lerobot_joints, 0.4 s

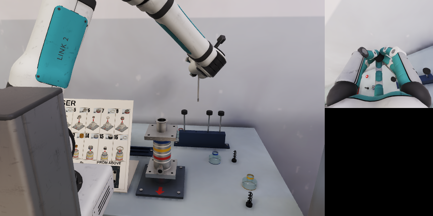R joints 47 16 113 108 54 49, 633 -322 362, 98 9 -18, -18 -1 -98, 12, tips 0 -13 146, 17 -6 148, 9 12 146, -9 12 146, -17 -6 147. Torso joints 688. Base. Camera -326 -287 520, 94 11 -34, 11 -99 -1
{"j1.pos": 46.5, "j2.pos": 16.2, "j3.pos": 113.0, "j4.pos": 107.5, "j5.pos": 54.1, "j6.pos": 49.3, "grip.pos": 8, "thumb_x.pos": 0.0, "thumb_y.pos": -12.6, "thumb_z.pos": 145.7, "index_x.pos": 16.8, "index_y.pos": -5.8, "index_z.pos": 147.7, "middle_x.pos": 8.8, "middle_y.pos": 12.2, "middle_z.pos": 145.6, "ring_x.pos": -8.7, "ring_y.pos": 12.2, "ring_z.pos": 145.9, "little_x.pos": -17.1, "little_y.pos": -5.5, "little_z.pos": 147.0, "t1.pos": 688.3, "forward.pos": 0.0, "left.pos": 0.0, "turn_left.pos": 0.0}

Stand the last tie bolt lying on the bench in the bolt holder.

{"j1.pos": 46.0, "j2.pos": 20.4, "j3.pos": 113.6, "j4.pos": 118.4, "j5.pos": 62.5, "j6.pos": 39.5, "grip.pos": 0, "thumb_x.pos": 0.0, "thumb_y.pos": 6.6, "thumb_z.pos": 133.4, "index_x.pos": -16.2, "index_y.pos": 2.2, "index_z.pos": 123.8, "middle_x.pos": -5.3, "middle_y.pos": -10.5, "middle_z.pos": 126.7, "ring_x.pos": 5.3, "ring_y.pos": -10.8, "ring_z.pos": 127.9, "little_x.pos": 13.9, "little_y.pos": 1.9, "little_z.pos": 126.0, "t1.pos": 688.4, "forward.pos": 0.0, "left.pos": 0.0, "turn_left.pos": 0.0}
